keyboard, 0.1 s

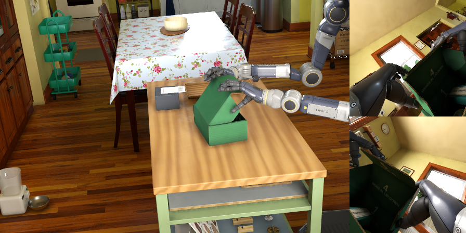R 104 710 1879, -65 48 -59, -31 -87 -37, 91, tips 16 -5 124, 24 102 125, 7 101 126, -10 40 67, -21 39 60. L 155 687 1675, -82 53 21, 45 83 -33, 82, tips 15 -2 127, 21 -99 126, 4 -99 126, -13 -96 122, -27 -95 107. Base. Camera 866, -3 40 91, 100 7 0

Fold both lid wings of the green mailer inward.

R> w1 k1 x1 L> d5 r15 s1 i2 q2 l3 x6 thumb 0 5 -1 middle 0 2 0 ring 0 2 0 little 0 2 1
